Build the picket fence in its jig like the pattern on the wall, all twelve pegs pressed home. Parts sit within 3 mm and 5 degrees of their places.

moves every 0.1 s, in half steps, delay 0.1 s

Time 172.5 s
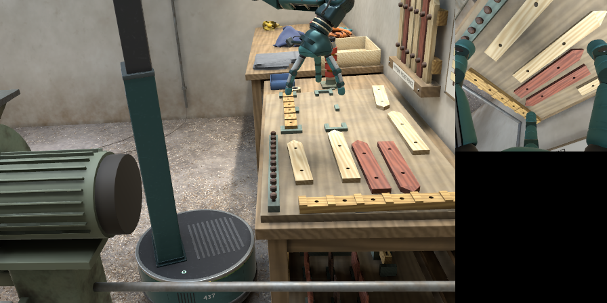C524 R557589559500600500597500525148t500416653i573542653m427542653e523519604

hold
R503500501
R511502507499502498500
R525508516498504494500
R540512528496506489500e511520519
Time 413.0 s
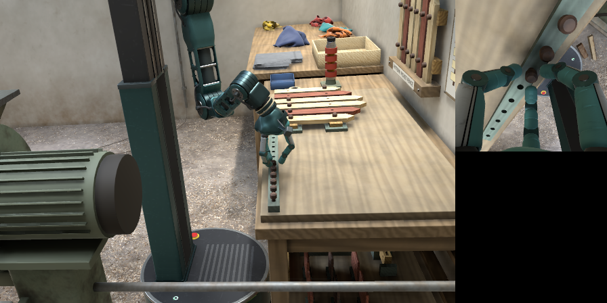C524 R523638543500600500400500509028t500477653i519511652m481511652e477609597

Rt500505500i492495500m506497500
Rt500506500i495497500m506497500
R500500500t500504499i496497498m505497498
Rt500515493i483490489m519489489
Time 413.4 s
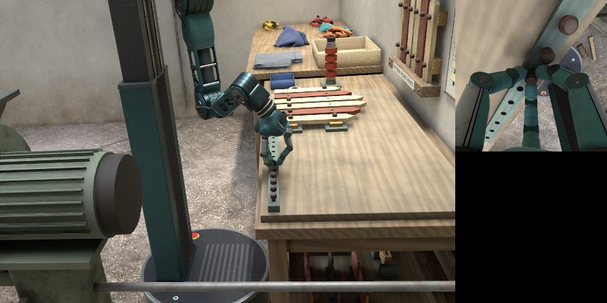C524 R522639543500600499400500509016t500484653i514508653m486508653e477609598

R500496500t500523486i471483478m529483478
R500476500t500517490i478487485m522487484
R505454502t500515492i480488487m521488486
R528442519500492500500t500515492i479488486m521488486
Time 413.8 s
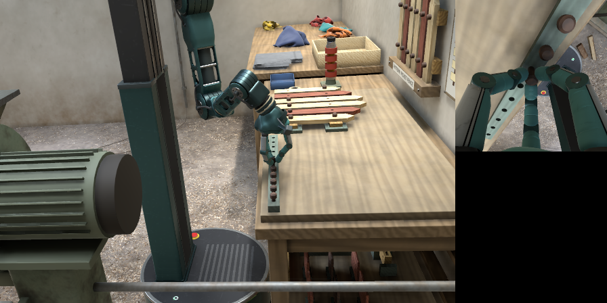C524 R523636543500600499400500509012t500487652i513507652m487507652e477609597

R558442540500484500500t500516491i478488485m522487485
R584454560502480499500
R599468572501476497500t500517490i477487484m524487483
R605480581501474497500t500520488i474485481m527485480
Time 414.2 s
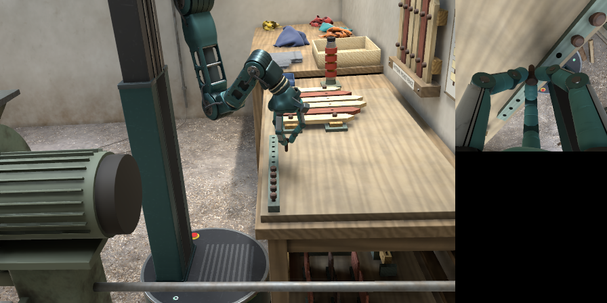C524 R536625553500600499400500497012t500487652i513507652m487507652e483608593

R603490588502474499500t500522486i471484477m530483476
R599496593502472499500t500524485i469483476m531483475
R590500599500472500500i469483475m532483474
R583502608500472500500t500524484i468482474m533482473
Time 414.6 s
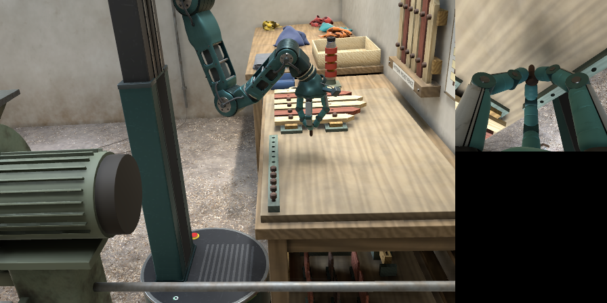C524 R558623573500600500403500477011t500487651i512507652m488507652e494606593

R576502613502470499500i468482474m533482473
R565500617502470499500
R556500622502472499500t500524484i467482473m534482472
R547500627502474499500t500525484i467482472m534481471
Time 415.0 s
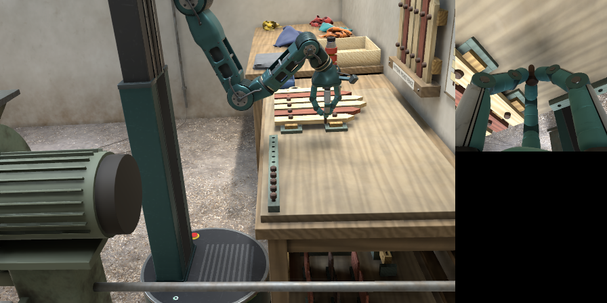C524 R573623597499600499410499457011t500487651i512507652m488507652e504604599

R539500628499474498500i466482472m535481471
R530500632499474498500i466482472m535481470
R520500633502474499500i466482472m535482470
R509500633502476499500i466482472m535482470
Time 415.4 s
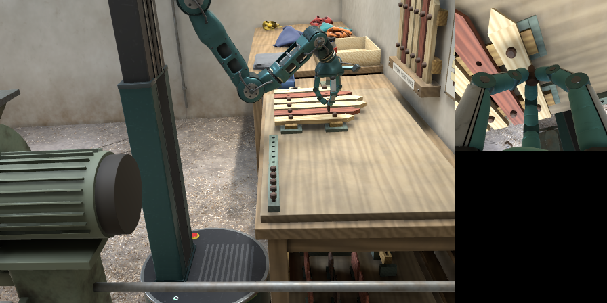C524 R580623626499600499420499440011t500488651i512507652m488507652e510601609

R500500632502476499500i466482472m535482470
R492500633502478499500i466482472m535482470
R482500635502478499500i466482472m535482470
R474500631502480499500i466482472m535482470
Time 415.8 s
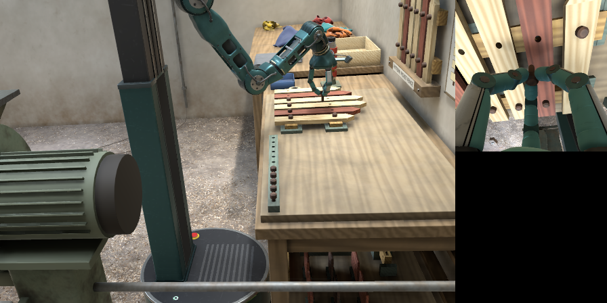C524 R579623655499600499432499427011t500488651i512507652m488507652e514598621

R467498630502480499500i466482472m535482470
R459498626502480499500i466482472m535482470
R453498626502482499500i466482472m536482470
R446500625500484500500t500520487i466482472m536482470
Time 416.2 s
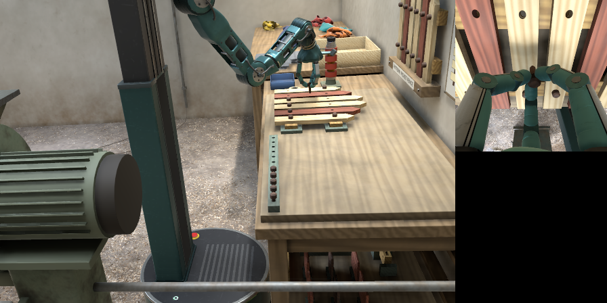C524 R571623683500600499444499417009t500492649i513508652m486508652e513594634

R443500622502484499500t500518489i466482472m537482470
R444502615502484499500t500516490i465483472m537482470
R450506606502488499500t500512492i473484477m528484476
R463512584502490499500t500511493i474485479m526485478
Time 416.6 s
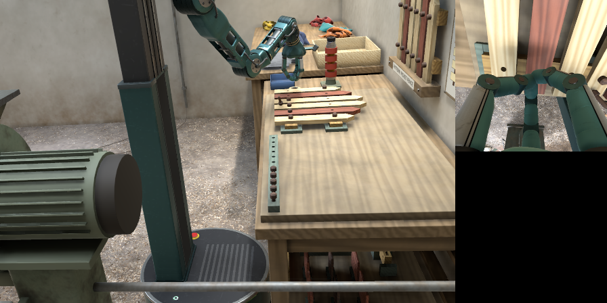C524 R559623709500600499454499411000t500499645i507504649m493504649e510590647

R479512553t500489506i501501501m499501501
R492506520t500498502i490494494m511494494
Rt500507497i479488485m521488485
Rt500510495i477486482m524486482
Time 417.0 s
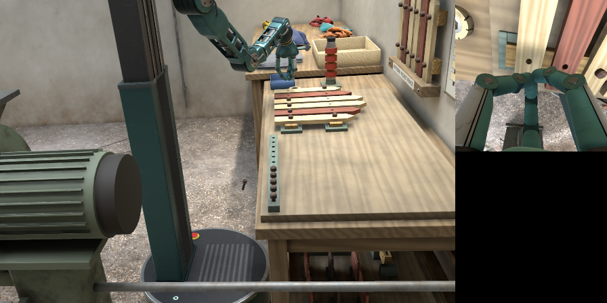C524 R555625718500600499457499410000t500497646i508505650m492505650e508587653

R500500500500500500500t500489506i504502502m497502502
Rt500491505i501500501m500500501
Rt500489505i504502502m496502502
Rt500496502
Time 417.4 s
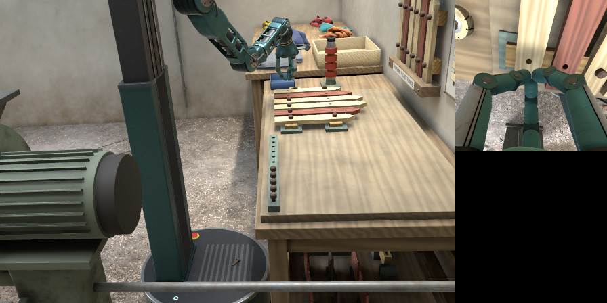C524 R555625718500600499457500410004t500489651i509505651m492505652e508587653

hold
hold
Rt500501501i499500500m500500499
Rm501500500
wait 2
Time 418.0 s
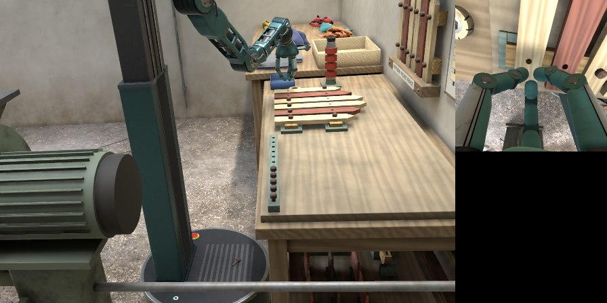C524 R555625718500600499457500410008t500488653i510506652m489506653e508587653

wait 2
R477488489500486500500t500498500i502501500m498501500
R452476479500472500500t500493500i507504500m493504500
R429468471500460500500t500487500i511507500m489507500
R415470466500450500500m490506500
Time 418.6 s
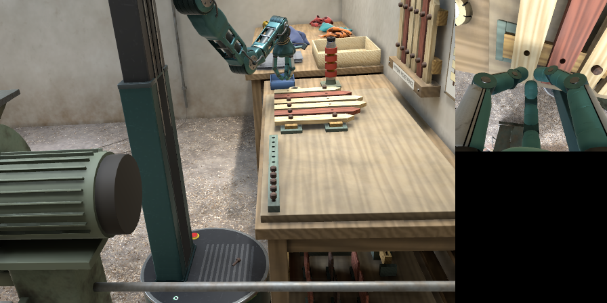C524 R550623716501600500466500406012t500485653i512507652m488507653e506589651

R407480462500444500500
R406494460501442502500
R410510459499440503500
R412524458498440501500
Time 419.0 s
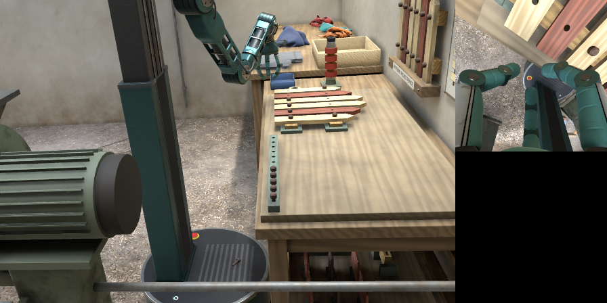C524 R531618708501600501504501400034t500474653i521512652m478513653e499596645

R416538457498440501500
R420548457497440503500
R426558457497442503500
R432566459498444501500
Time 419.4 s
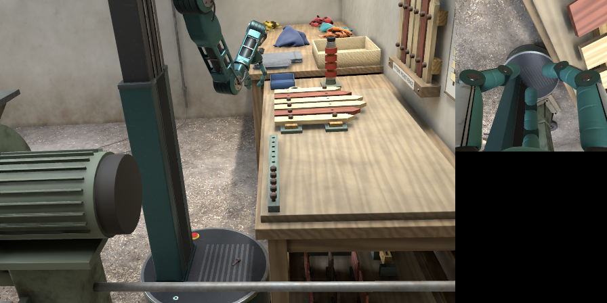C524 R513626699501600500547500412034t500474653i522513652m478513653e491603636

R435572458498444501500
R440576458499446503500
R445578456499448503500
R449580455500448500500
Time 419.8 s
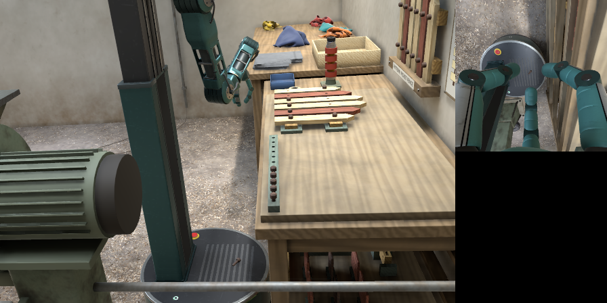C524 R499641690501600500579499439034t500474653i522513652m478513653e483607626

R453582454500450500500
R457582452500450500500
R462580448500448500500
R465580445501446497500
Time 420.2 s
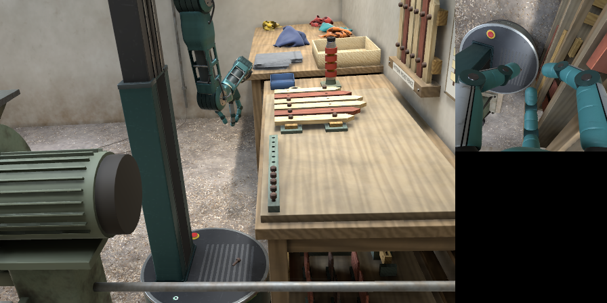C524 R489658680501600500596499472034t500474653i522513652m478513653e476609616

R468578442501446497500
R471578438501444497500
R474574437499442498500
R480568435499442498500
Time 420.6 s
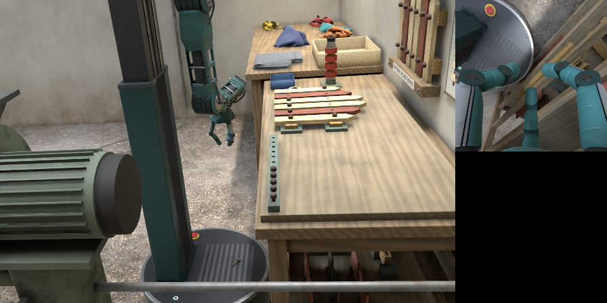C524 R482676667503600501599497513034t500474653i522513652m478513653e472610608

R484560433499442498500
R488556432499440498500
R492550433498440501500
R496546431498442501500
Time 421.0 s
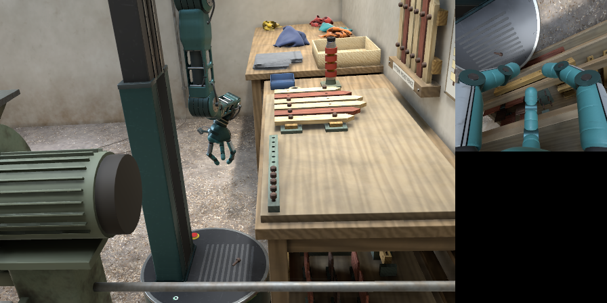C524 R478690652504600502584496554034t500474653i522513652m478513653e470610602

R498542432498442501500
R502538431498440501500
R507534431496440501500
R508534431496442501500
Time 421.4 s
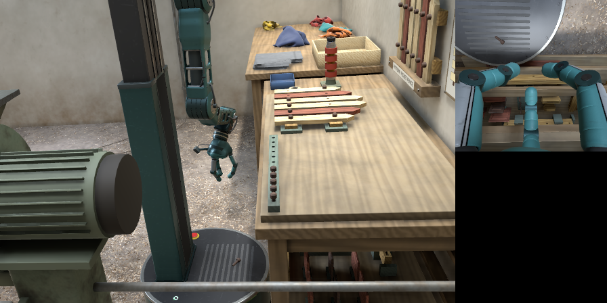C524 R478699637502600502552497585034t500474653i522513652m478513653e468609596

R510532430498442501500
R515530431498442501500
R515528432498444501500
R513526438498448501500
